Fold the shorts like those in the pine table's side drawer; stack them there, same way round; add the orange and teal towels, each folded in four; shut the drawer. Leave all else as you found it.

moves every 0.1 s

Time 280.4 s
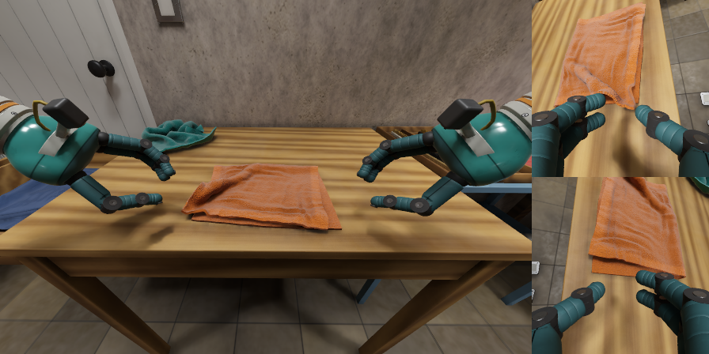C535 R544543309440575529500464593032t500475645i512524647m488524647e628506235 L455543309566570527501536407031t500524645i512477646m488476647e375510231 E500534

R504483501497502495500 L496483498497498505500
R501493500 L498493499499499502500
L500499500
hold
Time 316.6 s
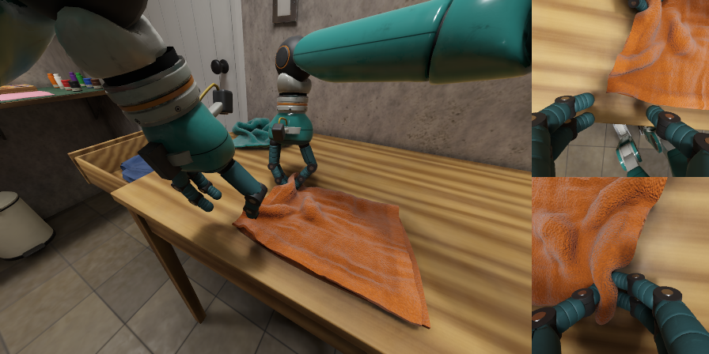C535 R511559333497597476407506535004t500477644i512498645m488499645e555492286 L488545298520596522590491458054t500536645i512465646m488465646e406511267 E500534

R507501510497503501500 L516503507498499503500
R506501508497503501500 L512503506498499503500
R504501506 L509502504498499502500
R501500503499501500500 L505501502
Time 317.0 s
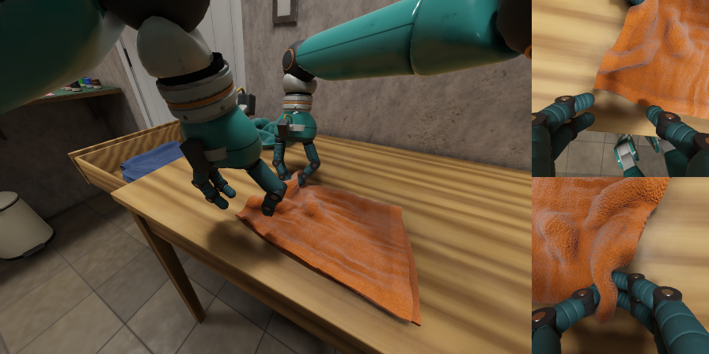C535 R513559336495596472408507538004t500477644i512498645m488499645e547490285 L492546301516597519591493460054t500536645i512465646m488465646e413510271 E500534

hold
hold
hold
hold
R501500500500501503500 L500501502500501500500
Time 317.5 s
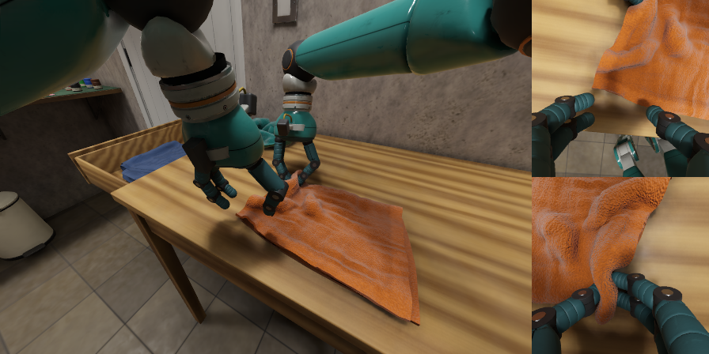C535 R513559336495596472408507538004t500477644i512498645m488499645e546489285 L493546301516597519591493460054t500536645i512465646m488465646e414510271 E500534

R501500500500502505500 L500503504499503501500
R502500500501502508500t500523491 L501505507498505502500
R501499500501502510500 L502506508497506502500
R502499500501503511500 L502506509497506502500
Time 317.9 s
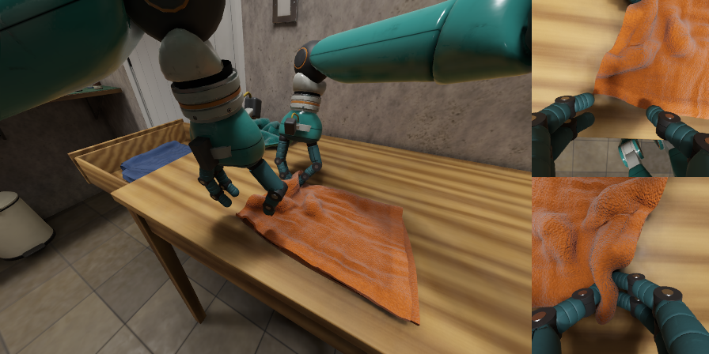C535 R513559336484595473409497541004t500477644i512498646m488499645e556492286 L493548303515598516589494454054t500536645i512465646m488465646e415509272 E500534

R501499500501503512500m500483490 L501506509497506502500
R502499500501503512500 L501506509497506502500
R502499500500503511500 L501507509498506502500
R501499501500502509500 L501509508498506502500
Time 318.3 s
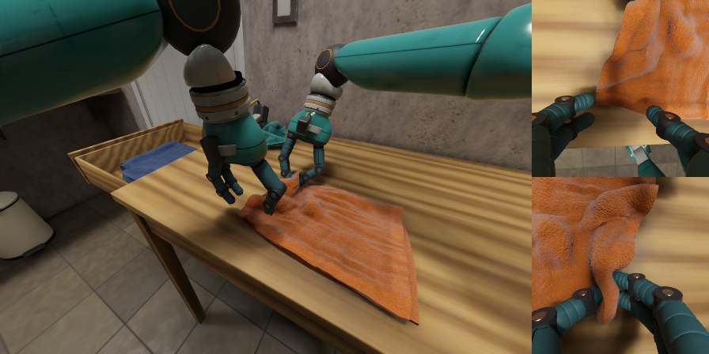C535 R513558336468591475412481544004t500478644i512498646m488499645e565497284 L493551307513599510584494447054t500536645i512465646m488465646e417508274 E500534

R501500500500501507500 L501510508497506502500
R500500500 L501511507498504502500
L501512506
L501512504500501500500
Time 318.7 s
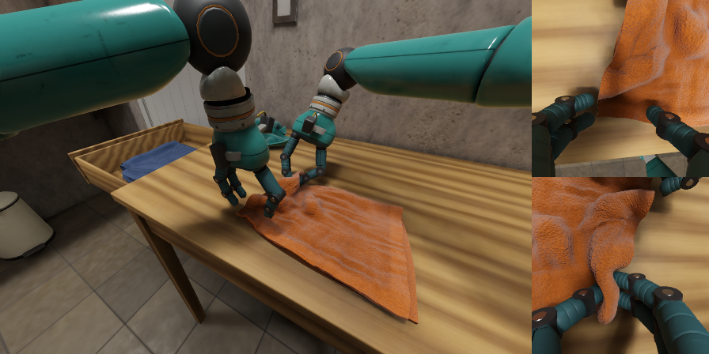C535 R513558336462589475414476545004t500478643i512499646m488499645e568498283 L494556310511599507581495442054t500536645i512465646m488465646e420508275 E500534

L500511502
L500506501
hold
hold
hold
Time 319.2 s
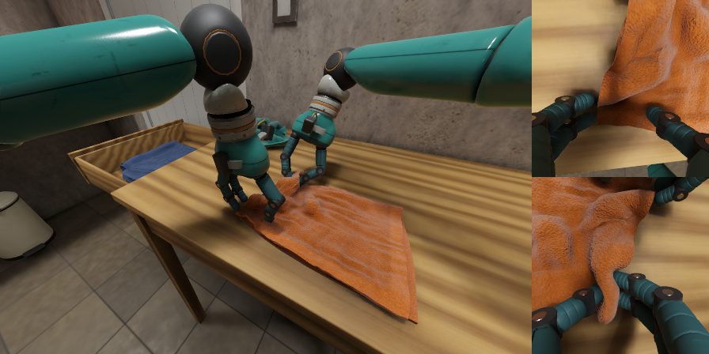C535 R513558336462589475414476545004t500478643i512499646m488499645e567498283 L494559311512599507581495441054t500536645i512465646m488465646e420509274 E500534

L500501500
L500502500
L500503500
L501503500
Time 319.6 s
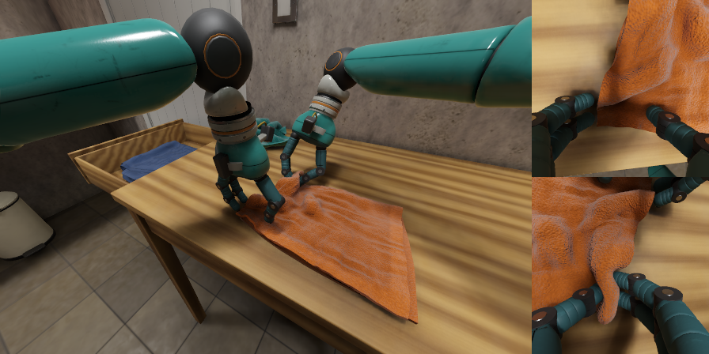C535 R513558336462589475414476545004t500478643i512499646m488499645e567498283 L494559311512599507581495441054t500536645i512465646m488465646e420509274 E500534

L501504500
L500504500
L500503500
L500503500
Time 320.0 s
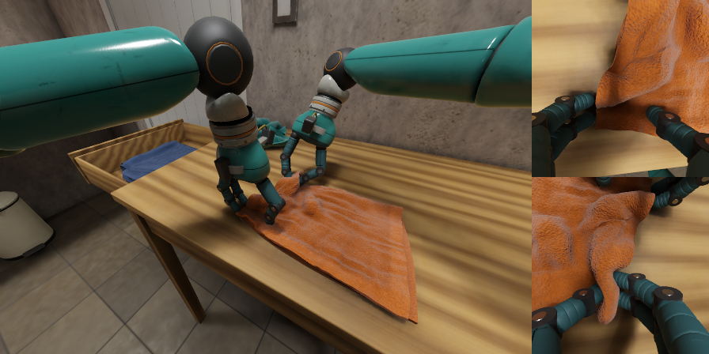C535 R513558336462589475414476545004t500478643i512499646m488499645e567498283 L494561311512599507581495441054t500536645i512465646m488465646e421510274 E500534

L501503500
L501504501
L500504501
hold
L500503500
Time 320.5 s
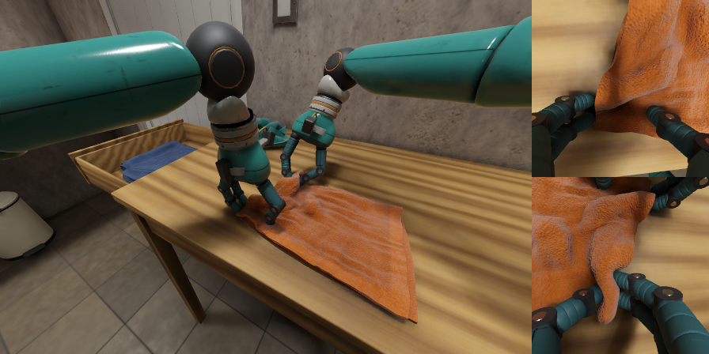C535 R513558336462589475414476545004t500478643i512499646m488500645e567498283 L494561311511599507581495441054t500536645i512465646m488465646e421510274 E500534

Lm500499501
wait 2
Lt500496500i500505500m500504501
hold
Lt500495500
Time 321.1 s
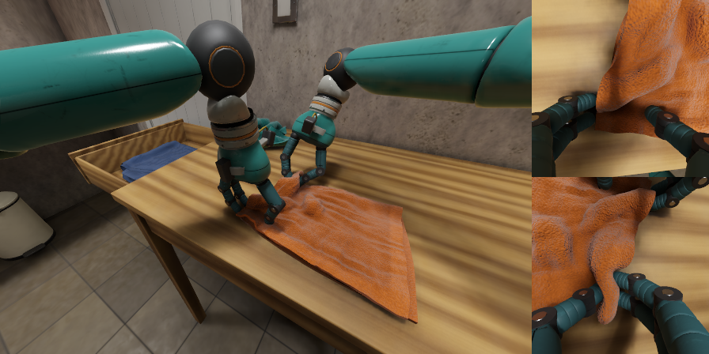C535 R513558336462589475414476545004t500478643i512499646m488500645e567498283 L494561311511599507581495441050t500534645i512469646m488465646e421510274 E500534

L500502500t500495500i500505500m500505500
Lt500495500i500505500
Lt500495500i500505500m500505500
Lt500495500i500505500m500505500
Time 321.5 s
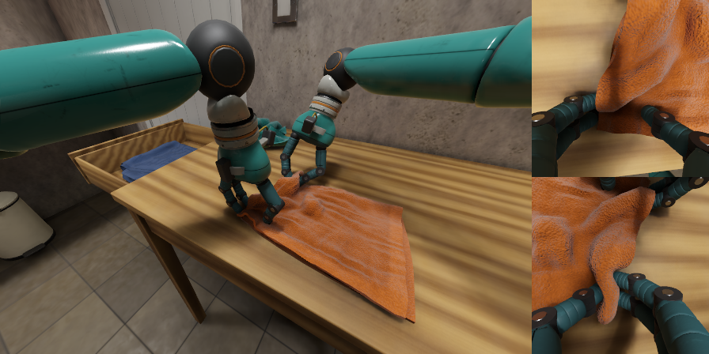C535 R513558336462589475414476545004t500478643i512499646m488500645e567498283 L494561311512599507581495441042t500530645i512474646m488469646e421510274 E500534

Lt500495500i500504500m500505500
Lt500495500i500504500m500505500
L499503500t500495500i500504500m500505500
Lt500495500i500504500m500505500
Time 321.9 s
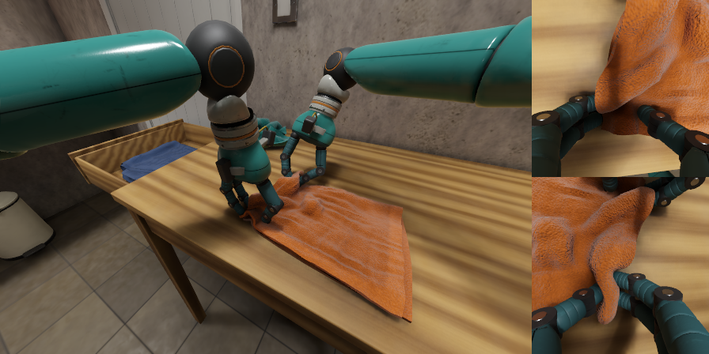C535 R513558336462589475414476545004t500478643i512499646m488500645e567498283 L494561311512599507581494441033t500526646i512479646m488473646e421510274 E500534

L499503500t500495500i500504500m500505500
Lt500494500i500504500m500505500
Li500504500m500505500
Lt500500499i500504500m500505500
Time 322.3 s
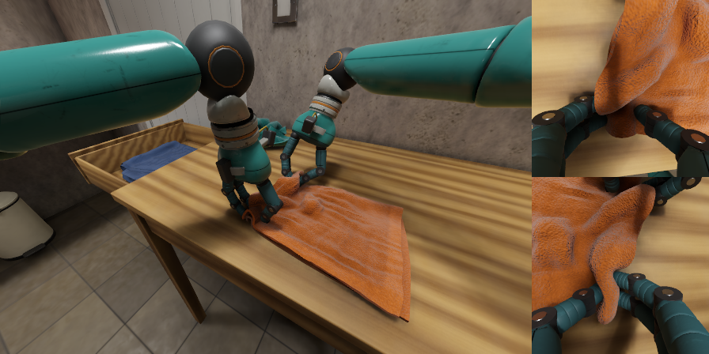C535 R513558336462589475414476545004t500478643i512499646m488500645e567498283 L495561311512599507581494441025t500523646i512483646m488479646e421510274 E500534

Li500505500m500505500
Li500505500m500505500
Li500505500m500505500
L499503500t500501500i500505500m500505500
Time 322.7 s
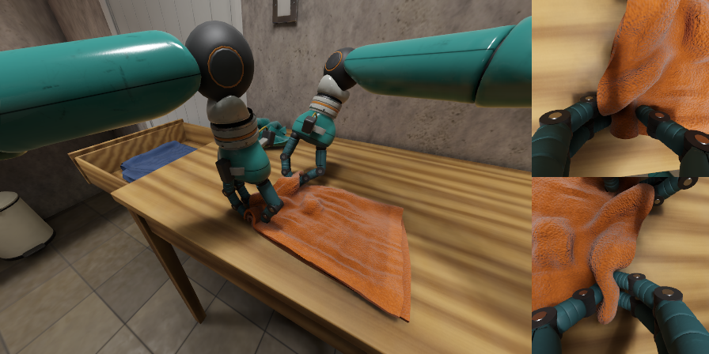C535 R513558336462589475414476545004t500478643i512499646m488500645e567498283 L494561311512599507581494441022t500525645i512488647m488484647e421510274 E500534

Li500505500m500505500
Li500505500m500505500
Li500505500m500505500
Li500506500m500505500
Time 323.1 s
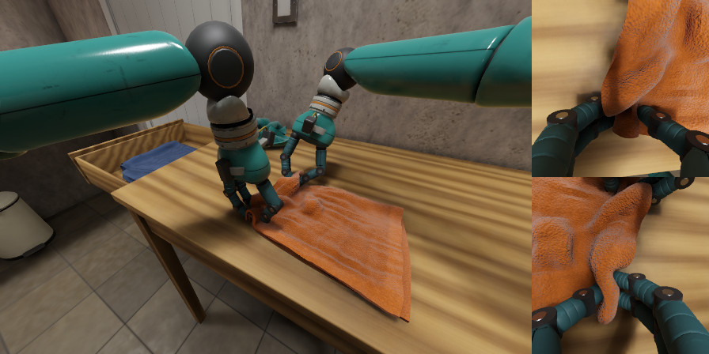C535 R513558336462589475414476545004t500478643i512499646m488500645e567498283 L494561311512599507581494441018t500526645i512493647m488488647e421510274 E500534

Lt500501501i500506500m500505500
Li500506500m500506500
Li500505499m500506499
Lm500506500
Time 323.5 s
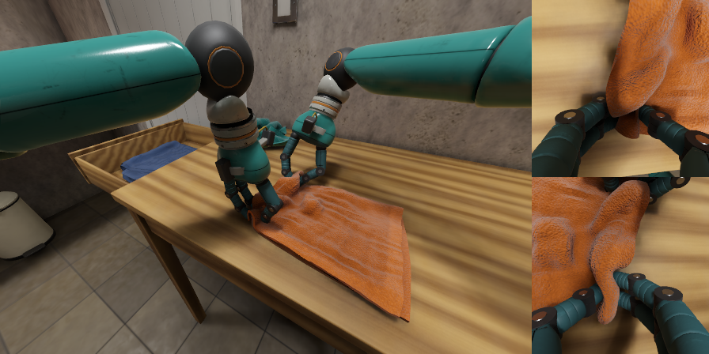C535 R513558336462589475414476545004t500478643i512499646m488500645e567498283 L494561311512599507581494441014t500526645i512497648m488494647e421510274 E500534

Lm500506500
Lm500506500
Lt500489497i500510495m500507496
Lt500478493i500517491m500514492
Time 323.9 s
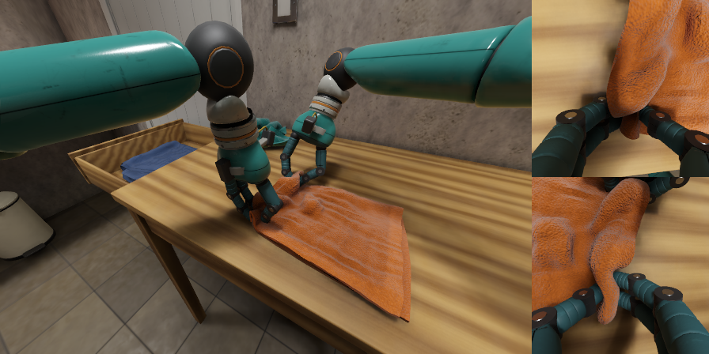C535 R513558336462589475414476545004t500478643i512499646m488500645e567498283 L494561311512599507581494441009t500525645i512500647m488499646e421510274 E500534

Lt500471488i500522487m500519488
hold
hold
L499503500
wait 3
L499504500
hold
hold
L498503501
hold
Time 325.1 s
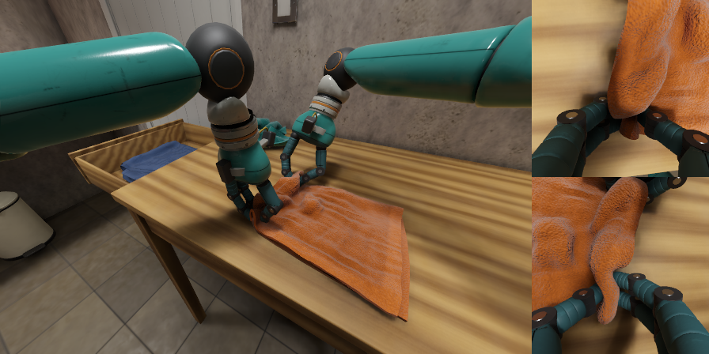C535 R513558336462589475414476545004t500478643i512499646m488500645e567498283 L495562311512599507581494441005t500522644i512500646m488500645e421510274 E500534

hold
L499503500
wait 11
R500498499 L499500499501499501500
R501495499500501498500 L500497498503498501500
R502491498500501496500 L502492496505498500500
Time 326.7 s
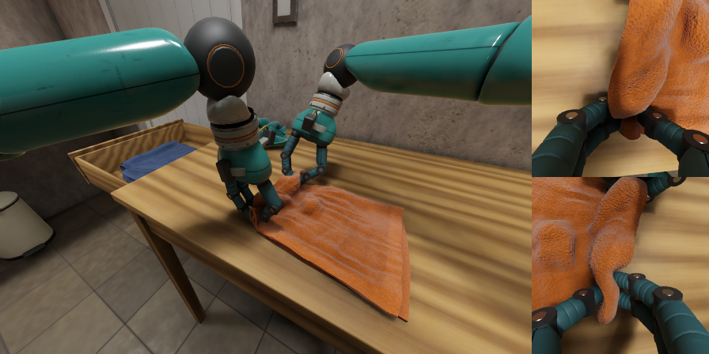C535 R514557336464590475414478546004t500478643i512499646m488499645e568498283 L495560310512599510582496442005t500522644i512500646m488500645e421510273 E500534

R503488497500500496500 L503487494506498499500t500477490i500519489m500516491
R504488496500500496500 L504485494507498499500t500483494i500514492m500511494
R505489496500501496500 L505485494506498499500t500489497i500510495m500507497
R506489495500502496500 L507486493505498500500
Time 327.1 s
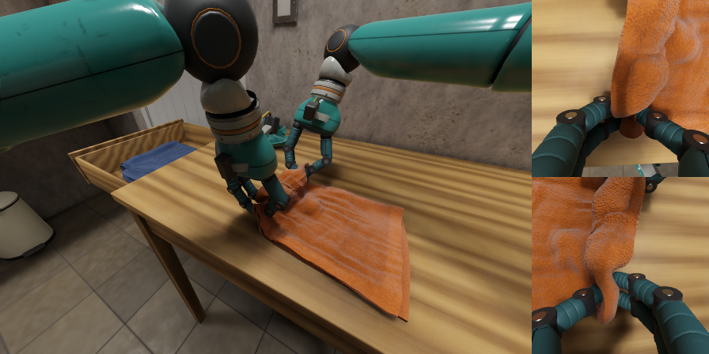C535 R516552334469592476413483546004t500478644i512498646m488499645e572496284 L497554308513597519583500444007t500523645i512499647m488499646e420510273 E500534

R507489495500502497500e512494500 L508486492505498501500
R507489495500501497500e512493500 L509487491504499501500
R506489495500501497500 L509487491504499501500
R507490495500502497500 L510487490504498501500m500508496
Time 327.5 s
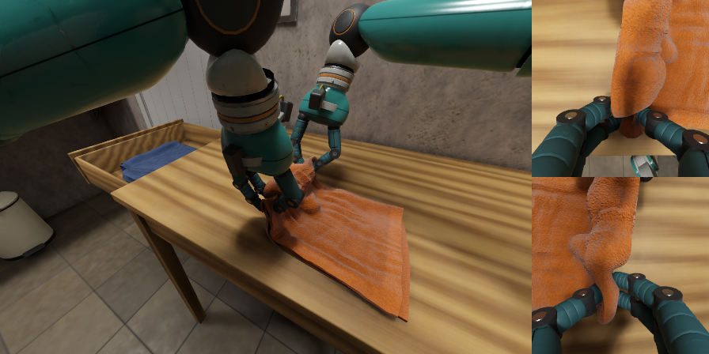C535 R519547332473593477413486548004t500478644i512498646m488499645e577494284 L500548304511596526584505446007t500523645i512499647m488499646e422509275 E500534

R507489495500502497500 L511487491504498500500
R506491495 L509490493503499500500
R504494497500501498500 L506493494502500501500
L503496497
